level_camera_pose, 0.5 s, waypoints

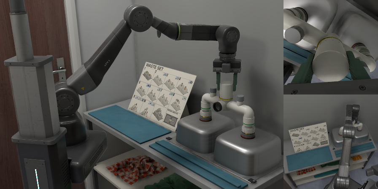R 335 490 1458, 0 100 0, 95 0 -32, 54. Base. Camera 781, -2 33 95, 100 5 0
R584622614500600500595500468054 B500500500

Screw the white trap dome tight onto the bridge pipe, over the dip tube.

R584622614500600500547500412069
